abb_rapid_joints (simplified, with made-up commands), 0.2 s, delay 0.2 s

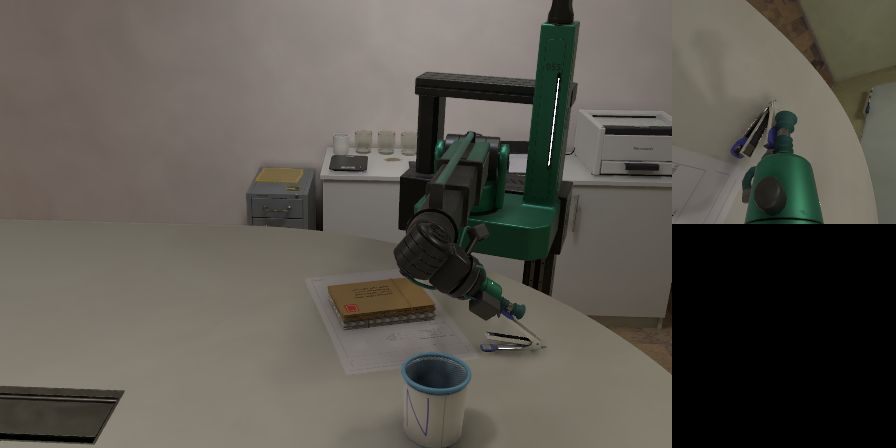R joints -8 96 196 179 55 -111 19, 815 257 60, -40 71 -57, 12 66 74, 40. Torso joints 674. Camera 1837 384 598, -86 -36 -37, -39 92 0
MoveAbsJ [-8.0,96.5,196.4,179.1,54.8,-110.9,18.6], v10, fine, tool0;
g_MoveTo 40.0;
Set_torso [674.4];

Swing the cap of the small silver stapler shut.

MoveAbsJ [-7.9,95.7,196.3,179.0,54.8,-110.9,18.3], v20, fine, tool0;
